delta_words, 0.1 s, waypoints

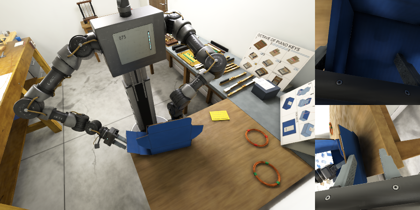R -262 761 415, 81 50 -30, -55 83 -10, 44. L 58 793 475, 9 95 -30, -98 4 -18, 109. Base. Camera 1632, -7 73 68, 99 10 0

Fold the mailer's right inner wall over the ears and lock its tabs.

R right 21 up 11 near 38 tipnear 1 cw 1 open 1 L right 1 down 11 tipaway 1 tipright 2 open 1 B500500501
